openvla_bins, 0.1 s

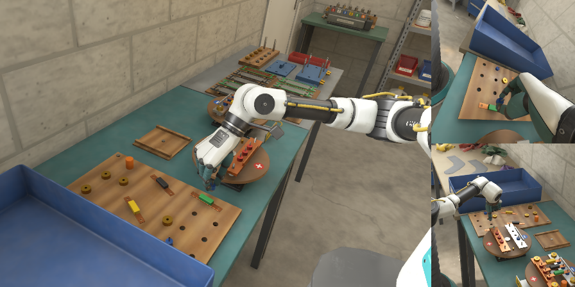R -7 98 782, -12 82 56, -74 31 -60, 4, tips 15 33 124, 16 60 126, 7 45 63, -10 43 56, -22 42 51. Base. Camera 598, 12 -82 -56

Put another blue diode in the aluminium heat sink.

130 114 140 128 128 128 0 128 128 128 128 128 128 128 128 128 128 128 128 128 128 128 128 128 128
